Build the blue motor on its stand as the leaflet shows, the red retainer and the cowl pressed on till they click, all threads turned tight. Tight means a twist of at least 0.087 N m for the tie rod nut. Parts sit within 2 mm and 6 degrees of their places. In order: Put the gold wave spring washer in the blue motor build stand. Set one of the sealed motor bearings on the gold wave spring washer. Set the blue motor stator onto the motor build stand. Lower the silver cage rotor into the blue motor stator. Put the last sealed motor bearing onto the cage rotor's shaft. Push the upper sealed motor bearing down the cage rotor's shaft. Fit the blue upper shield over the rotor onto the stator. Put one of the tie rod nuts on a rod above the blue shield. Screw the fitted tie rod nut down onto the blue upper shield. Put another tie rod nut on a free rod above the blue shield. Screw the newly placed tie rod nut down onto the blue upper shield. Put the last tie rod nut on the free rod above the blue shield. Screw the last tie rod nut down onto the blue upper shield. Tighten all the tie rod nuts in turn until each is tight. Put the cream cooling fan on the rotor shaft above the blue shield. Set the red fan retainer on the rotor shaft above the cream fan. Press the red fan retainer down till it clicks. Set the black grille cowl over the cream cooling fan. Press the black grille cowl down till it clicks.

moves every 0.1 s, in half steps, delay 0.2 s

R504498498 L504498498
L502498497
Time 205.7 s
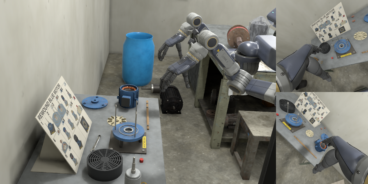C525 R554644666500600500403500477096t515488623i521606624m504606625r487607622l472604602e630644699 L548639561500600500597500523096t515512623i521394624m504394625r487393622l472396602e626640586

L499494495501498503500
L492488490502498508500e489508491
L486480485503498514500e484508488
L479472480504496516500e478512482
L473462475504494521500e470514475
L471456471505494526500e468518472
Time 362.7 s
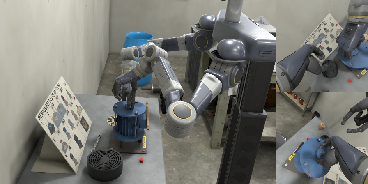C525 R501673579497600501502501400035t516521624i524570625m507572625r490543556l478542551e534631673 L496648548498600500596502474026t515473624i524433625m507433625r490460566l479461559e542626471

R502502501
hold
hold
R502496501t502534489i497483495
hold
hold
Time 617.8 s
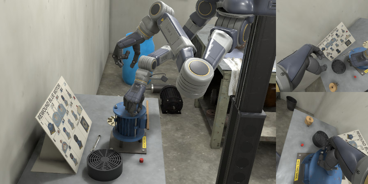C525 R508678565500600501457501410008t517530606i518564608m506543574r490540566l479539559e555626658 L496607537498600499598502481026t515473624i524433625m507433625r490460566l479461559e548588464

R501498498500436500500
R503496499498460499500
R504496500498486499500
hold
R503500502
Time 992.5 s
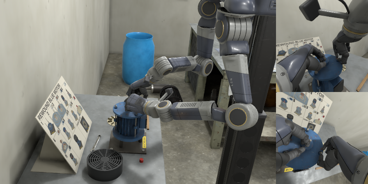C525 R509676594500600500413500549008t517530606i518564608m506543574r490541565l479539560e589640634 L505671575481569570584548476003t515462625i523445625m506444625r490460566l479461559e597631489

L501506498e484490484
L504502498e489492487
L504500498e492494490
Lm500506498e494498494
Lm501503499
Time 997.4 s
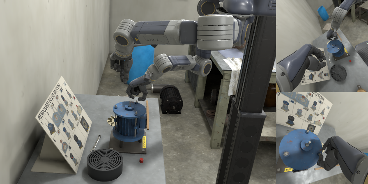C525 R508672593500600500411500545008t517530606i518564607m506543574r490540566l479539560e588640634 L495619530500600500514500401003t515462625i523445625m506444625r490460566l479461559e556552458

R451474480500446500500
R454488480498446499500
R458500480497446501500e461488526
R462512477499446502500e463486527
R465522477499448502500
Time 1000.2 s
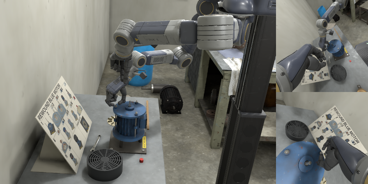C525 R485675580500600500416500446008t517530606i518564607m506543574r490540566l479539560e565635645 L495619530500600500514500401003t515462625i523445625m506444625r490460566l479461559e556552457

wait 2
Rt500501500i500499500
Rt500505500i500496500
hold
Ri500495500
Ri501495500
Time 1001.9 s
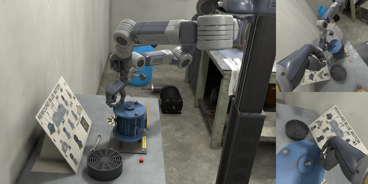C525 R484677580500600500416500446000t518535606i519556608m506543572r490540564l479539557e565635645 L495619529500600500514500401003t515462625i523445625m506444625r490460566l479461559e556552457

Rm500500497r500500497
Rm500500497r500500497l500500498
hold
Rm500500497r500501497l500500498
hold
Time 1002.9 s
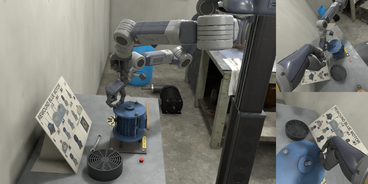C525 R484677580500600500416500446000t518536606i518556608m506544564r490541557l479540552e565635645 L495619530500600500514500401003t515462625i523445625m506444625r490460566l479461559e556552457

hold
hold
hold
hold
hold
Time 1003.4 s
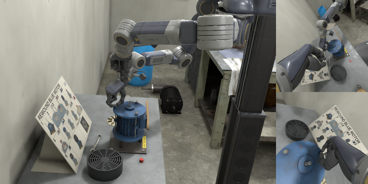C525 R484677580500600500416500446000t518536606i518556608m506545562r490542556l478542551e565635645 L495619530500600500514500401003t515462625i523445625m506444625r490460566l479461559e556552457

hold
hold
R503500502500514500500
R503500502500530500500
R503500502500536500500
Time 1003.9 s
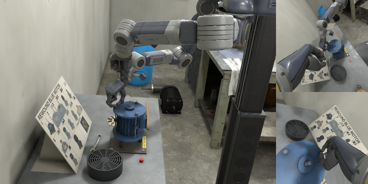C525 R484677580500600500416500446000t518536606i518556608m506545562r490542556l478542551e565635645 L495619530500600500514500401003t515462625i523445625m506444625r490460566l479461559e556552457

R503500502499534502500
R503500502499522502500
hold
hold
R502500501500514500500
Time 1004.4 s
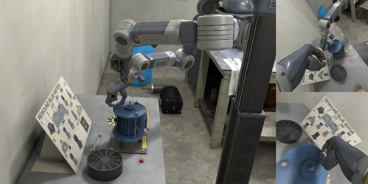C525 R484677580500600499404500470000t518536606i518556609m506545562r490542556l478542551e567636642 L495619529500600500514500401003t515462625i523445625m506444625r490460566l479461559e556552457

R503500502500528500500
R503500502500534500500
R503500502500534500500
R503500502500534500500
R503500502500532500500
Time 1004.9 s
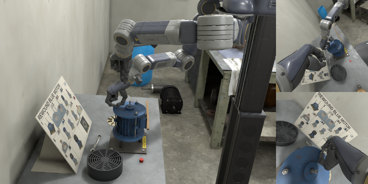C525 R485677580500600499401500487000t517536606i518556608m506545562r490542556l478542551e566636639 L495619530500600500514500401003t515462625i523445625m506444625r490460566l479461559e556552457

R503500502500518500500
R503500502500506500500
hold
hold
R503500502500510500500
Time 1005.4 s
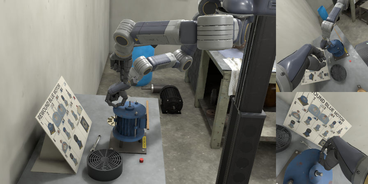C525 R485677580500600500400500509000t517536606i518556608m506545562r490542556l478542551e564636637 L495619529500600500514500401003t515462625i523445625m506444625r490460566l479461559e556552457

R503500502500520500500e480494495
R503500502500524500500
R503500502500524500500
R503500502500516500500
hold
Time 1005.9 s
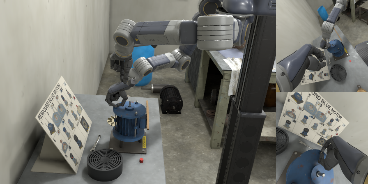C525 R485677580500600500402500521000t517536606i518556608m506545562r490542556l478542551e561635636 L495619529500600500514500401003t515462625i523445625m506444625r490460566l479461559e556552457

hold
R503500502500510500500
R503500502500520500500
R503500502500524500500
R503500502500524500500
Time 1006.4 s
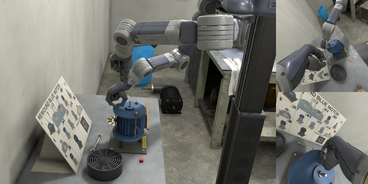C525 R485677580500600500405500531000t517536606i518556608m506545562r490542556l478542551e559634634 L495619529500600500514500401003t515462625i523445625m506444625r490460566l479461559e556552457

R503500502500516500500
hold
hold
R503500502500514500500
R503500502500528500500
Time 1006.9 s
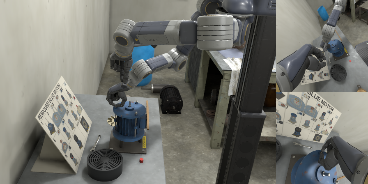C525 R485677580500600500411500546000t517536606i518556608m506545562r490542556l478542551e557633631 L495619529500600500514500401003t515462625i523445625m506444625r490460566l479461559e556552457

R504500500500522500500
hold
hold
R503500502499514502500
R504500500500528500500
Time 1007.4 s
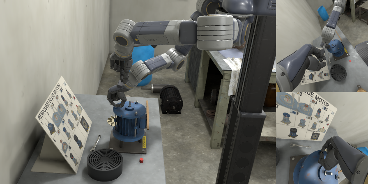C525 R485677580500600500418500558000t517536606i518556608m506545562r490542556l478542551e554632628 L495619529500600500514500401003t515462625i523445625m506444625r490460566l479461559e556552457

R504500500500520500500
hold
hold
R503500502500500500500
hold
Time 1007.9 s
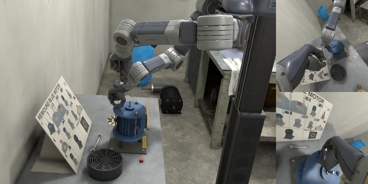C525 R485677580500600500427500568000t517536606i518556608m506545562r490542556l478542551e552631626 L495619529500600500514500401003t515462625i523445625m506444625r490460566l479461559e556552457

hold
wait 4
R503500502500514500500
R504500500500526500500
R504500500500520500500
hold
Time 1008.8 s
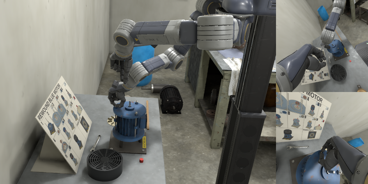C525 R485677580500600500431500573000t517536606i518556608m506545562r490542556l478542551e551630625 L495619530500600500514500401003t515462625i523445625m506444625r490460566l479461559e556552457

hold
hold
hold
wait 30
R503500502500514500500
R504500500500524500500
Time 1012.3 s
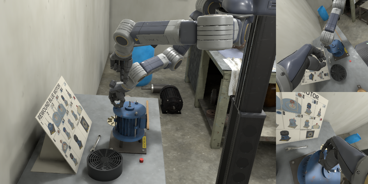C525 R485677580500600500436500577000t517536606i518556609m506545562r490542556l478542551e550629623 L495619530500600500514500401003t515462625i523445625m506444625r490460566l479461559e556552457

R503500499500518500500
hold
hold
hold
hold
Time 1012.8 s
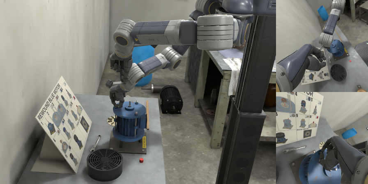C525 R485676580500600500445500584000t516536606i518556609m506545562r490542556l478542551e548628620 L495619530500600500514500401003t515462625i523445625m506444625r490460566l479461559e556552457

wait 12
R502500501500514500500
R504500500500526500500
R504500500500518500500
hold
hold
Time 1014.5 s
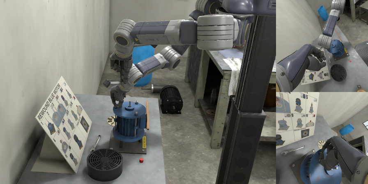C525 R486676580500600500455500589000t516536606i518556609m506545562r490542556l478542551e547627617 L495619529500600500514500401003t515462625i523445625m506444625r490460566l479461559e556552457

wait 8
R502498501
hold
hold
hold
Rt505520487r500501500
hold
hold
hold
hold
Rt503511494i502489494
Rt500500499i500499500
Rt500498500i500501500
Rt500497500i500503500
Rt500495500i499505499
R502500504t500495500i499507499m500499503r500499502l500499501
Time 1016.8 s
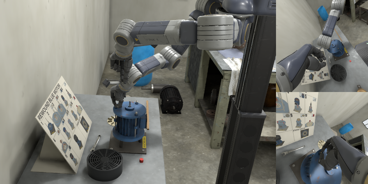C525 R486676580500600500456500590001t516535606i518557609m506545562r490543556l478542551e547626617 L495619529500600500514500401003t515462625i523445625m506444625r490460566l479461559e556552457

Rt501497500m500499506r500500504l501497503
Rr500499504l500499504
Rm500500506r500498506l500499503
Rm500500506r500498505l500501504
Rr500500503l501499505
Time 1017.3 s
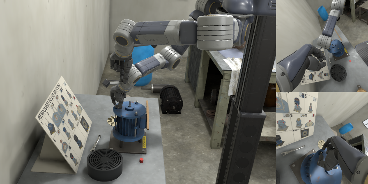C525 R486676580500600500456500590009t517530606i518564608m506544567r490543559l478540553e547627617 L495619529500600500514500401003t515462625i523445625m506444625r490460566l479461559e556552457

Rm500500502r500500502
Ri500499500m500500502r500500502
R503498502500484500500
R501500503499456502500
R501502503499438502500
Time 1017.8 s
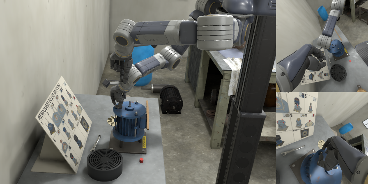C525 R485676580500600500454500589009t517530606i518564608m506544574r490541565l479539559e547627617 L495619529500600500514500401003t515462625i523445625m506444625r490460566l479461559e556552457

R501500503500432500500
R501498503500430500500
R501498503499430502500
R502500501499432502500
R502500501500432500500e537512539
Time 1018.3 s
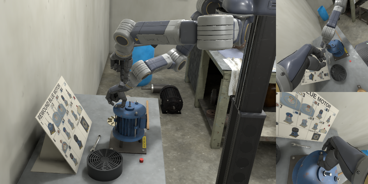C525 R485677580500600500415500553009t517530606i518564608m506544574r490541566l479539559e556633629 L496619530500600500514500401003t515462625i523445625m506444625r490460566l479461559e556552458

R499500502500430500500
R499500502500430500500
R502498501500446500500
R501496503499474502500
hold
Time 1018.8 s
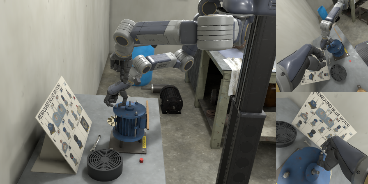C525 R485677580500600500401500485009t517530606i518564608m506544574r490541566l479539559e566636638 L495619529500600500514500401003t515462625i523445625m506444625r490460566l479461559e556552457

hold
hold
R503500502t500505500i500495500
hold
Ri501495500
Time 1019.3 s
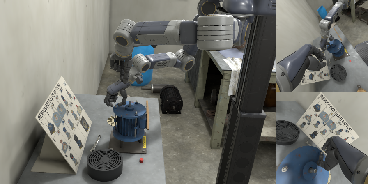C525 R484677580500600500402500479008t517530606i518564608m506544574r490541566l479539559e568637640 L495619529500600500514500401003t515462625i523445625m506444625r490460566l479461559e556552457

Ri501495500
Rt500501500i501495500
Rt500501500i500495500
Rt500502500i500495499
Rt500500499i500498498
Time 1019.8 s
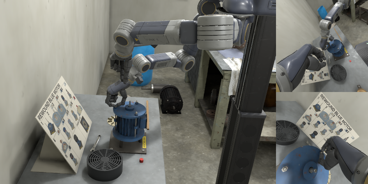C525 R484677580500600500402500479000t517535606i519556609m506544574r490541566l479539559e568637639 L495619529500600500514500401003t515462625i523445625m506444625r490460566l479461559e556552457

Rt501502498i501496497m500500498r500500499l500500499
Rt501504497i501494496m500500497r500500497l500500497
Rl501500497
Rt501506498m500500497r500500497
Rm500500497r500500497l501501497
Ri501493497m500500497
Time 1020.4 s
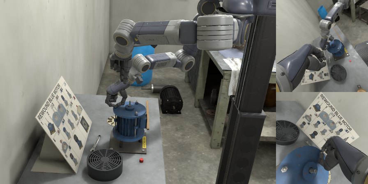C525 R484677580500600500402500479000t517535606i519555608m506544572r490541564l479539558e568637639 L495619529500600500514500401003t515462625i523445625m506444625r490460566l479461559e556552457

Rm500500497r500500497
Rt501505497m500500497r500500497l500500498
hold
Rm500500497r499501497l500500498
hold
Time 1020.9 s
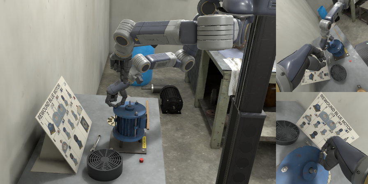C525 R484677580500600500402500479000t517535607i518555609m507544567r491541559l479540554e568637639 L495619529500600500514500401003t515462625i523445625m506444625r490460566l479461559e556552457

Rm500500497l500501499
hold
Rm500501498r500502499l500501499
hold
hold
hold
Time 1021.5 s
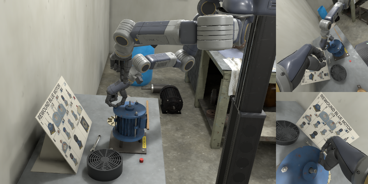C525 R484677580500600500402500479000t517535606i519555609m507545563r490542556l478541551e568637639 L495619529500600500514500401003t515462625i523445625m506444625r490460566l479461559e556552457

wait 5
Rt501509495i502490494m500500501r500500501l500500501
Rt502514492i503486490
hold
Rt502515492i503485490r500500499l500501499
hold
Rm500500499
hold
hold
Rt503519487i504480485
Rt503521486i504479484
hold
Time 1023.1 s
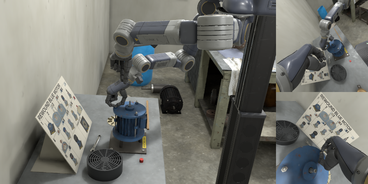C525 R484677580500600500402500479000t517536607i519555609m507545562r490543556l478542551e568637639 L495619530500600500514500401003t515462625i523445625m506444625r490460566l479461559e556552457

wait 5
Rt504525483i506475480
Rt504525482i506475479
Rt504526481
Ri506475478
hold
hold
hold
R503502502500512500500
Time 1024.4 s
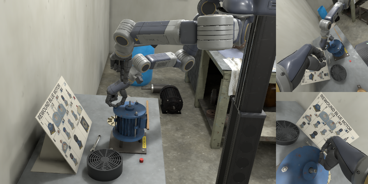C525 R484676580500600500402500479000t517536607i519556609m507545562r490543556l478542551e568637639 L495619529500600500514500401003t515462625i523445625m506444625r490460566l479461559e556552457

R503502502500522500500
R503500502500516500500
hold
hold
R503502502500512500500
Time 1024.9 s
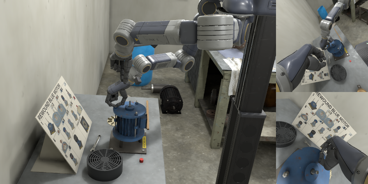C525 R484676580500600500401500489000t517536607i519556609m507545562r490543556l478542551e567637638 L495619530500600500514500401003t515462625i523445625m506444625r490460566l479461559e556552457

R503502502500522500500
R503502502500516500500
hold
hold
hold
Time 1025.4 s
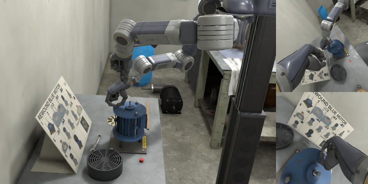C525 R485676580500600500400500499000t517536607i519556609m507545562r490543556l478542551e566636637 L495619529500600500514500401003t515462625i523445625m506444625r490460566l479461559e556552457

R503502502500512500500
R503502502500522500500
R503500502500516500500
hold
R503502502500502500500
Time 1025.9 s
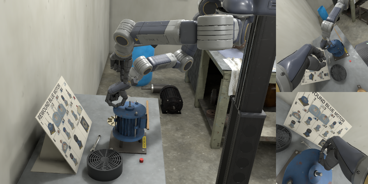C525 R485676580500600500400500509000t517536607i519556609m507545562r490543556l478542551e565636636 L495619530500600500514500401003t515462625i523445625m506444625r490460566l479461559e556552457

hold
hold
R503502502500512500500
R503502502500522500500
R503502502500516500500
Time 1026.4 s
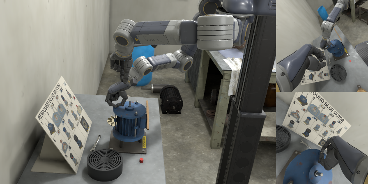C525 R485676580500600500401500511000t517536607i519556609m507545562r490543556l478542551e565636636 L495619529500600500514500401003t515462625i523445625m506444625r490460566l479461559e556552457

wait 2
R503502502500502500500t505524482i506475479
Rt504520486i505478483
Rt503517489i504481486
Rt503515491i504483488
Rt503514492i503484489
Rt503513493i503485490
Rt503512493i503486491
hold
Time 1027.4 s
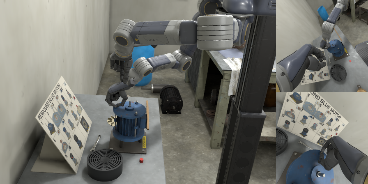C525 R485676580500600500402500520000t517535607i519555609m507545562r490543556l478542551e563636635 L495619529500600500514500401003t515462625i523445625m506444625r490460566l479461559e556552457

R503498502t502511494i502487492
hold
hold
hold
R503498502
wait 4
Rt501505497i500494496
Rt500499500i500500501
Rt500498500i500502500
Rt500497500i500503500
Rt500495500i500504499
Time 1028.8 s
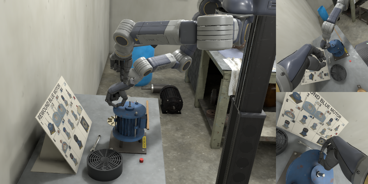C525 R485676580500600500402500520000t517535607i519555609m507545562r490543556l478542551e563636635 L495619529500600500514500401003t515462625i523445625m506444625r490460566l479461559e556552457

Rt500494501i499508499m500499503r500499502l501499502
Rt500497500m500498507r500499504l500499503
Ri498504499m500498508r500497505l500498504
Rm500499507r500498506l501498506
Rt500501499m500501505r500500504
